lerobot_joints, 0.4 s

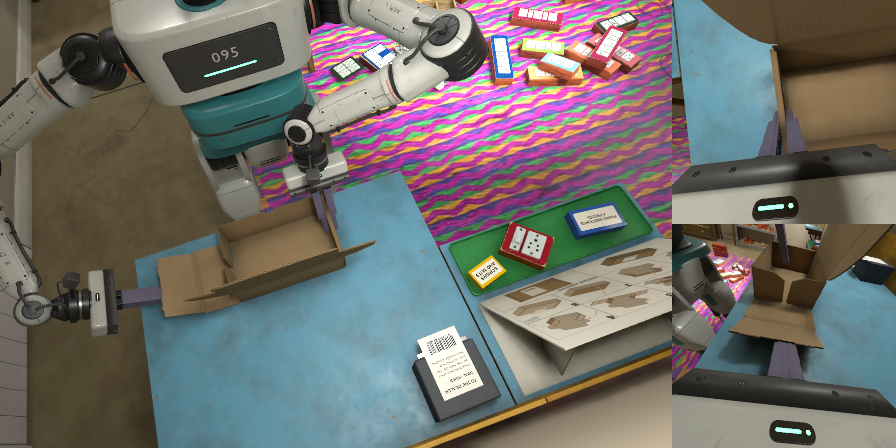R joints 53 73 -83 82 -31 68 -115, 397 -283 19, -1 86 -51, 100 3 4, 0. L joints 105 23 -124 134 -122 69 -60, 362 94 37, 37 0 -93, 1 -100 1, 9. Torso joints 339. Base. Camera 811 48 917, -45 6 -89, 30 95 -9
{"right_j1.pos": 52.9, "right_j2.pos": 72.9, "right_j3.pos": -82.6, "right_j4.pos": 81.9, "right_j5.pos": -30.8, "right_j6.pos": 68.0, "right_j7.pos": -114.6, "right_grip.pos": 0, "left_j1.pos": 105.0, "left_j2.pos": 22.5, "left_j3.pos": -124.2, "left_j4.pos": 134.1, "left_j5.pos": -122.0, "left_j6.pos": 69.3, "left_j7.pos": -60.1, "left_grip.pos": 7, "t1.pos": 339.2, "forward.pos": 0.0, "left.pos": 0.0, "turn_left.pos": 0.0}

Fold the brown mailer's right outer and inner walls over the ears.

{"right_j1.pos": 50.7, "right_j2.pos": 74.9, "right_j3.pos": -82.9, "right_j4.pos": 90.7, "right_j5.pos": -30.6, "right_j6.pos": 61.5, "right_j7.pos": -112.3, "right_grip.pos": 3, "left_j1.pos": 104.9, "left_j2.pos": 22.6, "left_j3.pos": -124.1, "left_j4.pos": 134.0, "left_j5.pos": -122.2, "left_j6.pos": 68.9, "left_j7.pos": -60.0, "left_grip.pos": 5, "t1.pos": 339.0, "forward.pos": 0.0, "left.pos": 0.0, "turn_left.pos": 0.0}
